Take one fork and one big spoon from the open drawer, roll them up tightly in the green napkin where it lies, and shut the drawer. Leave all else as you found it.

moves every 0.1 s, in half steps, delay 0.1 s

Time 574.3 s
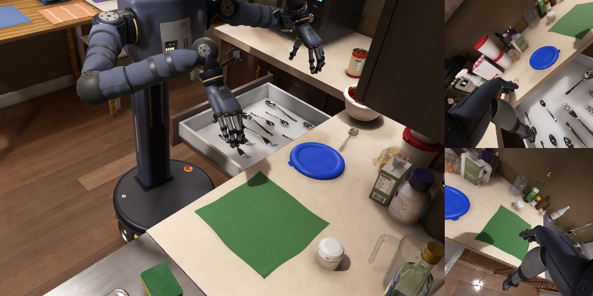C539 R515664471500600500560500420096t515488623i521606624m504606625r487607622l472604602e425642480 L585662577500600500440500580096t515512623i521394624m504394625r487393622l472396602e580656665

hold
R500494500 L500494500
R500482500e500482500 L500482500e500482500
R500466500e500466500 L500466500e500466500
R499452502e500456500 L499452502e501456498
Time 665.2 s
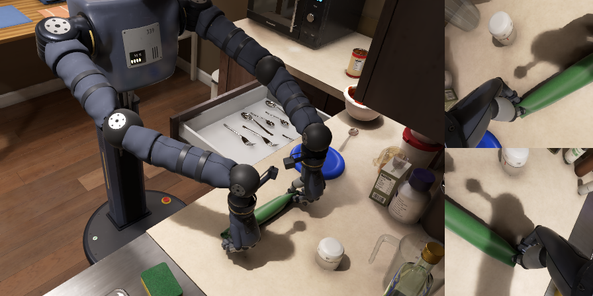C539 R522703410464584540556554437000t516538626i522552626m504550627r487547622l473549609e452642437 L565703448464584540444446563000t514462626i522450625m504449626r488453621l472451609e547643521

hold
hold
hold
hold
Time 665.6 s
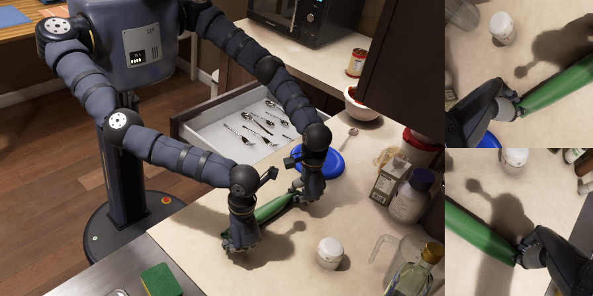C539 R522703410464584540556554437000t516538626i522552626m504550627r487547622l473549609e452642437 L565703448464584540444446563000t514462626i522450625m504449626r488453621l472451609e547643521

hold
hold
hold
hold
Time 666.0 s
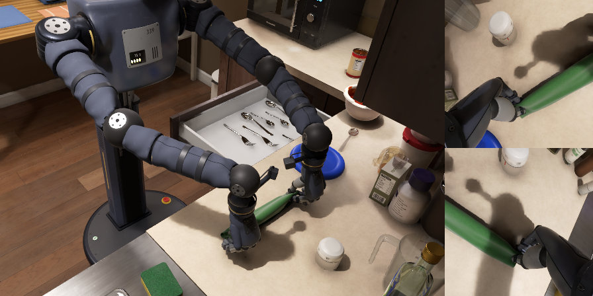C539 R522703410464584540556554437000t516538626i522552626m504550627r487547622l473549609e452642437 L565703448464584540444446563000t514462626i522450625m504449626r488453621l472451609e547643521

Rt501516494i499493497m500496497r500503500l499503501 Lt502485494i498507497m500501498r499497501l499497501
Rt500502497i500508501m500509499r500511501l498510502 Lt501499498i499492502m500491500r499489501l498488501
Rt499487499i499517500m500519499r499520501l499520501 Lt501513499i500481500m500482500r499479502l499476501
Rt500483499i499520500r500520500l500521500 Lt501517500i500478501m500480501r500480500l501478500
Rt500483500i499517499m501513499l501514499 Lt501517500i500482499m500486500r501487499l501488499
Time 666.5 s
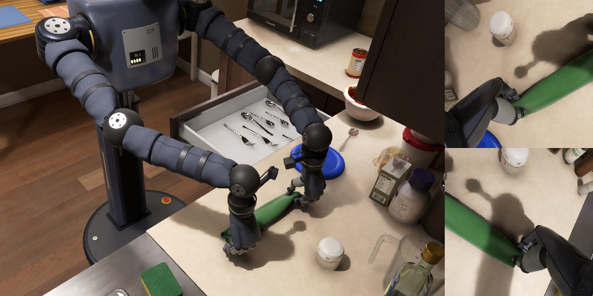C539 R522703410464584540556554437014t515532624i521561627m504563626r487561623l471564610e452642437 L565703448464584540444446563014t515468624i521440627m504437625r486438623l471434611e547643521

Rt500492500i500509499m500508500r501509499l501508499 Lt500508500i500491499r501492498l501494499
Rm500505500 Lr501495499l501497499
Ri501503499
hold
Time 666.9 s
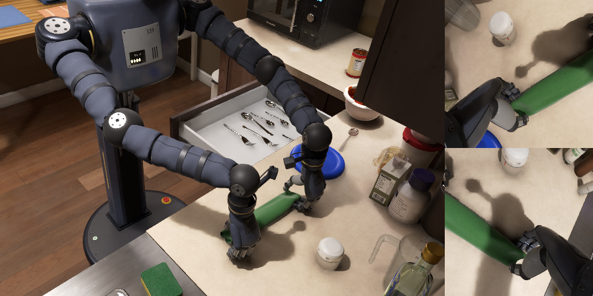C539 R522703410464584540556554437037t515520625i521572626m504573626r488573622l472575609e452642437 L565703448464584540444446563038t515480625i521427626m504427625r488427621l472425609e547643521

Ri500502500
R495492494497500498500i500502500 L505492504498500496500
R489482485490500493500 L516480509491500491500
R481472479487500488500i500500501 L523472516487500488500
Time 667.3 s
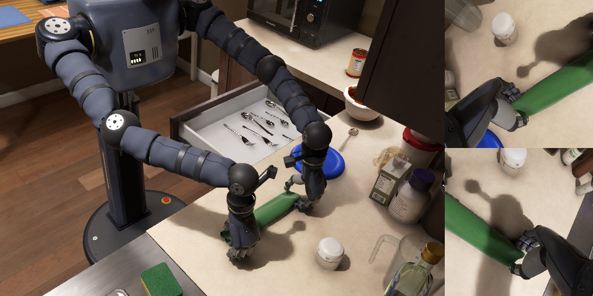C539 R522702409465586538557552436038t515520625i521574625m504573625r488574622l472575609e451642436 L566702449466586539443448564038t515480625i521427625m504427625r488426621l473424609e548643522

R475466477483500483500i500499501 L525466523482500484500
R471464479480500480500i500499500 L526464526478500482500
R471464479478500479500e424504462 L525466528477500481500e539494572
R474470481480500483500 L521470522480500483500
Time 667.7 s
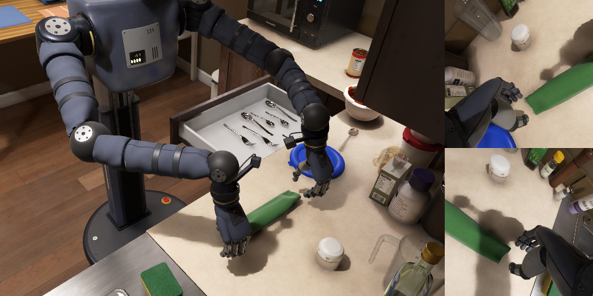C539 R517695403477594525563534430038t515520625i521574626m504573626r488574622l472575609e436646427 L573695453478594526438466570038t515480625i521427625m504427625r488426621l473424609e556643536

R478476486485500487500 L516474519485500487500
R486486492491500491500 L512484511489500492500
hold
hold
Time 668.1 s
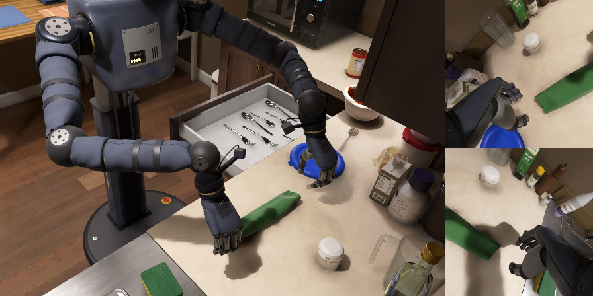C539 R513690400486598515565521427038t515520625i521574625m504573626r488574622l472575609e424646423 L576690456487598515435480573038t515480625i521427625m504427625r488426621l473424609e561642547

R501500498500500500500 L500502500
hold
hold
L497500500
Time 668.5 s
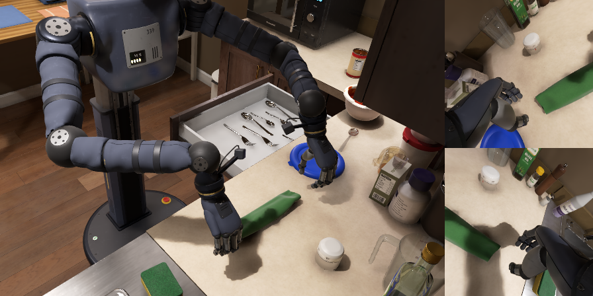C539 R513690400486598515565521427038t515520625i521574625m504573626r488574622l472575609e424646423 L576691456486598515435479573038t515480625i521427625m504427625r488426621l473424609e561642547

L497500500
hold
hold
L500502527498494496500t500493500i500505500m500505500r500504500l500505500
L502506556496488492500t500487500i500512500m500512500r500511500l500512500
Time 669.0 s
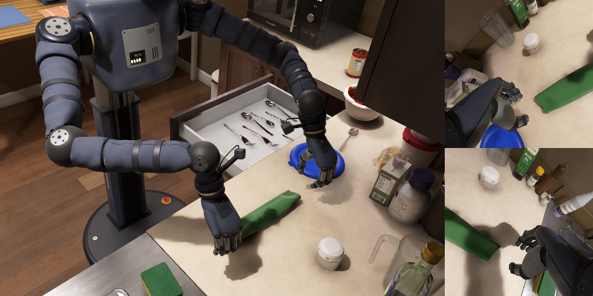C539 R513690400486598515565521427038t515520625i521574625m504573626r488574622l472575609e424646423 L576691456486598515435479573038t515480625i521427625m504427625r488426621l473424609e561642547

L505508582495484489500t500487500i500513500m500512500r500511500l500512500
L505510600492482487500t500497499i500502499m500501499l500506500
L505512607492480487500t501492498i500504499m500502499r500505500l500504500
L503512606493480485500t500499500m500501500l500502500
